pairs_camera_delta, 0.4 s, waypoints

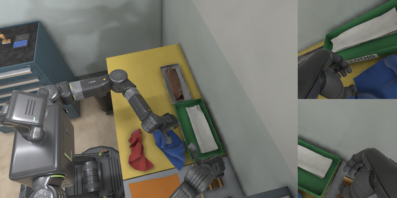R 254 267 838, -3 20 98, 97 -23 7, 29, tips 15 25 124, 21 69 125, 4 69 125, -12 70 122, -28 71 109. L 117 162 1037, 6 51 86, -81 52 -26, 26, tips 15 -26 124, 21 -68 125, 4 -67 125, -13 -68 122, -28 -69 109. Base. Camera 1037, -6 -51 -86

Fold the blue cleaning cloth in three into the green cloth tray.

R: position x=+0 y=+0 z=+0 grip=-1 thumb thumb_x=+0 thumb_y=+0 thumb_z=+0 index index_x=+0 index_y=+0 index_z=+0 middle middle_x=+0 middle_y=+0 middle_z=+0 little little_x=+0 little_y=+0 little_z=+0 | L: position x=+1 y=+24 z=+38 rotation rx=-0.3 ry=-0.4 rz=+0.3 thumb thumb_x=+0 thumb_y=+0 thumb_z=+0 index index_x=+0 index_y=+0 index_z=+0 middle middle_x=+0 middle_y=+0 middle_z=+0 ring ring_x=+0 ring_y=+0 ring_z=+0 little little_x=+0 little_y=+0 little_z=+0 | base forward=+0 left=+0 turn_left=+0.0
